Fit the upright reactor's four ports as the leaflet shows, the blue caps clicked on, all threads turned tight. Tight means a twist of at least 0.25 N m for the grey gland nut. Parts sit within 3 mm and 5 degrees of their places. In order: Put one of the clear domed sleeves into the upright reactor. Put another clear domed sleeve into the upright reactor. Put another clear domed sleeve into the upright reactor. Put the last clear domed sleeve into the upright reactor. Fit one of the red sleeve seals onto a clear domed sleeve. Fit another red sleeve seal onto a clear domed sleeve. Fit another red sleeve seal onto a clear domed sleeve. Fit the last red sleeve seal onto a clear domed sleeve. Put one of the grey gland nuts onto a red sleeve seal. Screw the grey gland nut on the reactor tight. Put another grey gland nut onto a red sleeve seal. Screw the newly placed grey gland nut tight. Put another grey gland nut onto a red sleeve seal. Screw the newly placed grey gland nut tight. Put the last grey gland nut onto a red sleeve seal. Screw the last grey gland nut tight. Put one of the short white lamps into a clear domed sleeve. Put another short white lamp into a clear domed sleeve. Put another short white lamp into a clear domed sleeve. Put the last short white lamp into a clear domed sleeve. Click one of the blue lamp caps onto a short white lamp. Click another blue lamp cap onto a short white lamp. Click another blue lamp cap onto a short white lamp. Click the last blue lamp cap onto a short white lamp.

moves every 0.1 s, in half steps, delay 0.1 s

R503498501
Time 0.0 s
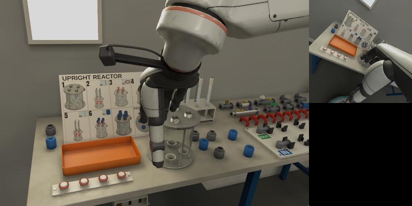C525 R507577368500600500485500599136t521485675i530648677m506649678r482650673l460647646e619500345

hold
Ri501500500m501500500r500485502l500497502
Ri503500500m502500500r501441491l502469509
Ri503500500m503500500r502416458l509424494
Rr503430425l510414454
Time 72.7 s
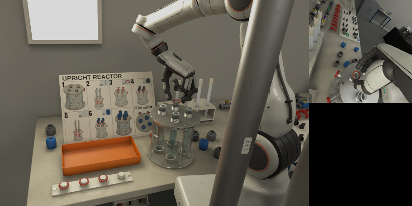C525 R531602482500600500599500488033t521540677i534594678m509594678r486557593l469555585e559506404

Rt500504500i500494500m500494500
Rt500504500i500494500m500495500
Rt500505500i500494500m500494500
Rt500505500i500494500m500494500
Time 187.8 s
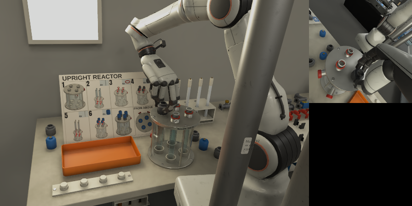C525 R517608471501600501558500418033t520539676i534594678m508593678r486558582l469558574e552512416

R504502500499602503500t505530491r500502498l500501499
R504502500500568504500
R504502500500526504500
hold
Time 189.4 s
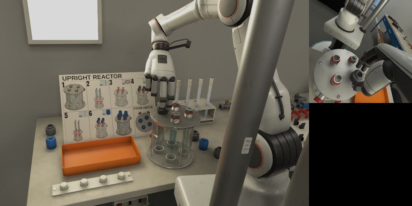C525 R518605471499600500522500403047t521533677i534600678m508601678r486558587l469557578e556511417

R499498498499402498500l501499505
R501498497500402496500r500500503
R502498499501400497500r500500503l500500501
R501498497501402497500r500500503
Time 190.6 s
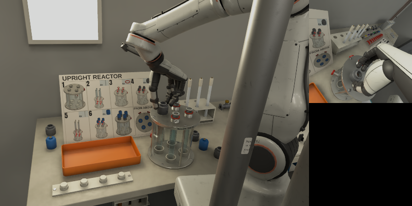C525 R518605471501600499561501579046t521533677i533600678m509600678r486558594l469556584e578500380

R504498498501406502500
R503496496502422504500
R504496498502440504500
R502498499502448504500
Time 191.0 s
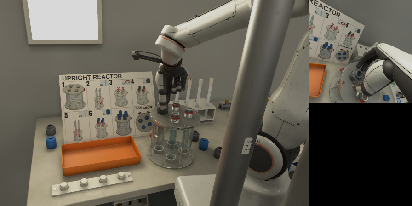C525 R518605471501600499501501600046t521533677i533600678m509600678r486558594l469556584e589502368

R503502501501450502500
R503512501501456502500
R503518501502468504500t500504500i500496500m500496500
R504512503502484504500t500505500i500495500m500495500
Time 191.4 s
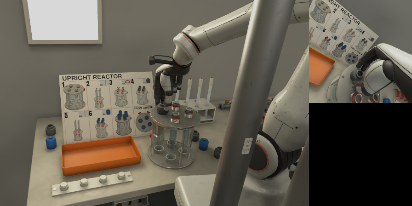C525 R518606471501600499469501595046t521533677i533600678m509600678r486558594l469556584e589502364

R503502501501498502500t500505500i500495500m500494500
Rt500504500i500495500m500494500
R502500499500506500500t500501499i500498499m500498499
R502500499500512500500t501516496i499492498m499492497r500500497l501500498
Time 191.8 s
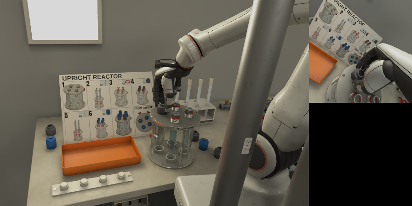C525 R518608471500600500463500593037t521537677i534595679m509595679r486558594l469556584e589502364

R501500497500520500500t503531491i498485496m499485494r500500496l501501496
R501500497500530500500t504538487i498481494m499481492r500500496
R502498499500540500500r500500496l501501496
R500498500500544500500t505537487i497480494m499479492r500500496l501501497
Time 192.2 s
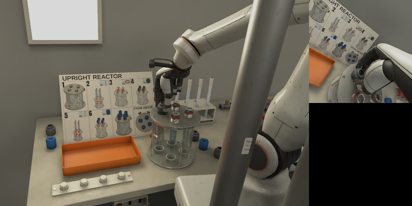C525 R518608471500600500481500598033t520541676i534594678m509595678r486557590l470557580e589502367

R500498500500550500500r500500496l500501497
R500498500499566498500r499501496l500501497
R500500500499582498500r499501496l500501497
R500500500499588498500
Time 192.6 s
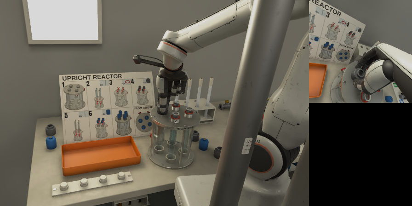C525 R518608471499600500519500598032t520540676i534593678m509594678r486558585l470558577e586501373

R500498500499590498500t506537486r500501496l500501497
R501500502497592499500
R501500502497592499500
R503498501497590499500r500502499l500500499
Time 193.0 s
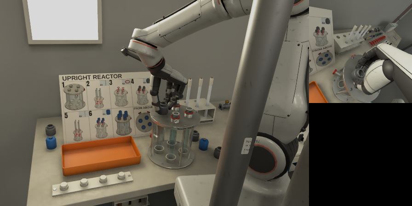C525 R518608471499600501583500556032t520540676i534593678m509594678r486559580l469559573e565502390

R503500501498590501500
R503500501498592501500
R503500501498588501500
R502500499496574502500
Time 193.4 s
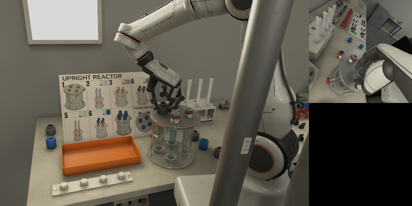C525 R518608471500600501600500490032t519540676i534593678m509594678r486560580l469559572e553507404

R502500499496562502500t510538487r499501499
R503500496498558501500
R503498496498550501500t515537487
R500498496499530503500
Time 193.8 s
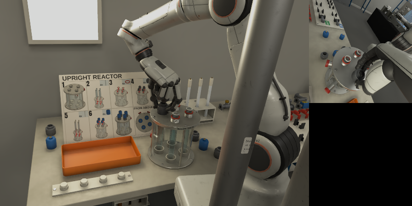C525 R518608472501600501585499447030t513541675i535591678m509594678r485561579l469559572e551511412

Rt518538486
hold
Rt519538486m499479491
Rt514527492i497488496m499485494
R500498496499502503500t504508499i499496499m500495499
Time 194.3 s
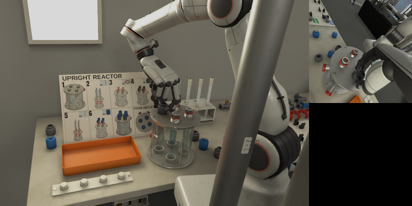C525 R518608472501600501581500441031t514541675i535591678m510595678r485561579l468559572e551511412

R500498496499500503500t499499500i500501500m499500500
Rt499499500i500501500m500501500
R500500496498500501500t500499500i499502500m500502500
Rt500498500i499502500m500502500
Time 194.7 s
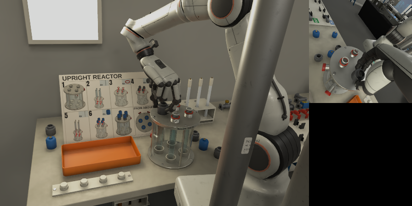C525 R518608471501600500581500441036t514538676i536593678m509597679r485561579l468559572e551511412

Rt502494500i499506500m500505500r500499502l500499502
Rt505494500i499506499m500503499r500498506l501498505
Rt506496501i498506500r500498505l502496506
Ri499502500r500498508l501498507
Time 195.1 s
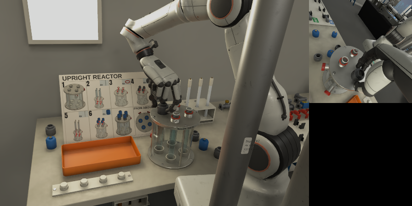C525 R518608471500600500581499441045t517533676i534599677m509599678r486559583l469557576e551511412

Rt503500500m499501500r500500505
Ri500499500r500501505l500500504
R505498497r500500503
Rt501500500m500502501r500500503l501500502
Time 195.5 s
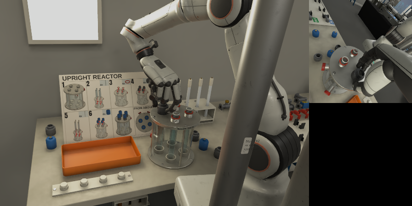C525 R518608471500600500581499441046t521533676i534600678m509599677r486559590l469556582e551511412

Rr500499502l501500502
Rr500499502
Rt500499500i500501500m500505501
R504486498501502502500t500496501i500504501m500508501
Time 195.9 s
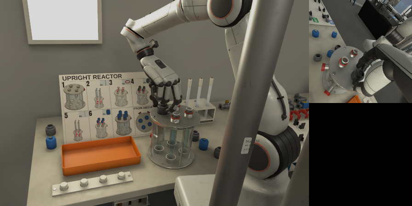C525 R518608471500600499581499441046t521532676i534600678m509599678r486558593l470556584e551511412

R506464499501506502500m500509501
R520442499501514502500t500497500i500502500m500505500
R539430498500522500500m500499500
R564446499500526500500
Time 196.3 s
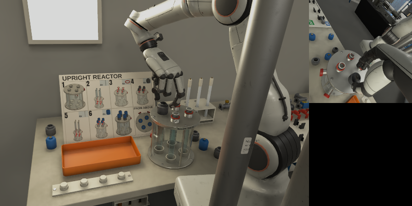C525 R522597471499600500575500433055t521529677i534604678m509607678r486557593l470556584e555509410

R589478500500528500500m500497499
R603508500499526498500
R605524499499524498500
R603534500499520498500
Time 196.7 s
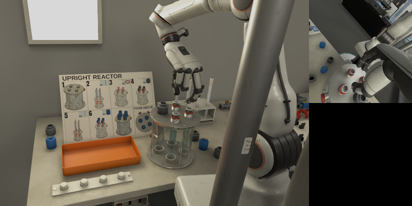C525 R540596472499600500562501421054t521529676i534604678m509604678r486557593l470556584e563506407

R603538500499520498500
R600544499499522498500
R595552498501522497500
R587564499501522497500
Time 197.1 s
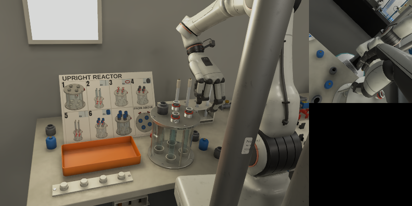C525 R562605472499600500548500412054t521529676i534604678m509604677r486557593l470556584e569505406

R575574498499524498500
R564582499499524498500
R551590499502524499500
R537596497502522499500
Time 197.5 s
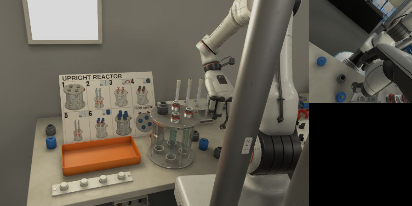C525 R577623472499600499531499405054t521529676i534604678m509604677r486557593l470556584e573507413

R523596497502520499500
R514584497502516499500
R506560499502512499500
R502532499
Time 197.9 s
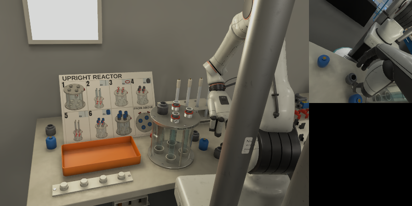C525 R582644472501600499515499401054t521529676i534604678m509604677r486557593l470556584e576513426

R500510500503502501500
hold
R501498497
hold
